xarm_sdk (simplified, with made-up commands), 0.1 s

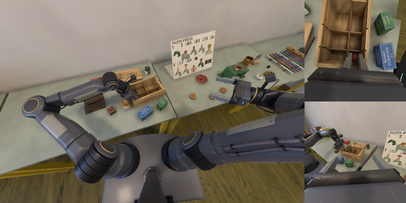R 311 -331 274, 57 79 -21, 80 -59 -6, 110. L 419 67 81, 16 -41 -90, -93 -36 0, 20. Base. Camera 39 -6 650, 50 -5 -86, -9 -100 0
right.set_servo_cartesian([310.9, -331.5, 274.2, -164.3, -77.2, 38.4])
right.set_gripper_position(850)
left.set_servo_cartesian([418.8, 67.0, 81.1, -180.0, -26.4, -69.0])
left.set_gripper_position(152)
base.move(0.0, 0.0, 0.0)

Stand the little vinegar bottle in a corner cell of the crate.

right.set_servo_cartesian([310.7, -331.6, 274.2, -164.4, -77.3, 38.5])
left.set_servo_cartesian([418.6, 66.9, 80.4, -180.0, -26.3, -69.0])
left.set_gripper_position(229)
